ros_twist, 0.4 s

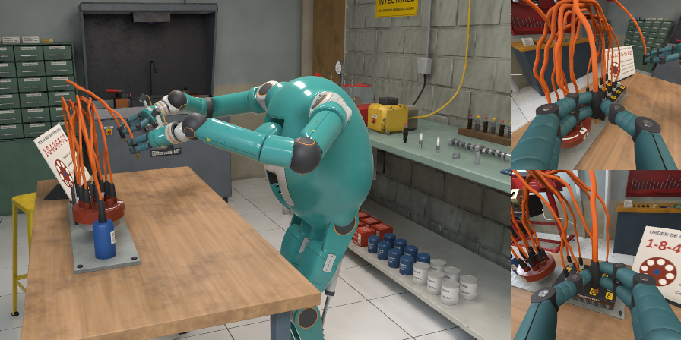R 613 -201 272, 89 26 -38, 28 -96 1, 9, tips 0 -14 144, 12 12 146, -12 12 146. L 615 143 283, 57 -76 -32, -80 -60 -1, 9, tips 0 15 145, 12 -12 146, -12 -12 146. Base. Camera 816 1705 595, -33 -91 -25, -94 35 -1

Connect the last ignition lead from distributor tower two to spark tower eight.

right_twist: {linear: {x: 0.118, y: -0.051, z: -0.181}, angular: {x: 0.14, y: -0.52, z: -0.04}}
right_gripper: {position: 0.000}
right_thumb: {thumb_x: 0.000, thumb_y: 0.000, thumb_z: 0.000}
right_index: {index_x: 0.000, index_y: 0.000, index_z: 0.000}
right_middle: {middle_x: 0.000, middle_y: 0.000, middle_z: 0.000}
left_twist: {linear: {x: 0.127, y: 0.072, z: -0.149}, angular: {x: -0.33, y: -0.29, z: 0.28}}
left_gripper: {position: 0.000}
left_thumb: {thumb_x: 0.000, thumb_y: 0.017, thumb_z: 0.012}
left_index: {index_x: 0.000, index_y: -0.012, index_z: 0.008}
left_middle: {middle_x: 0.000, middle_y: -0.012, middle_z: 0.007}
cmd_vel: {linear: {x: 0.000, y: 0.000}, angular: {z: 0.000}}
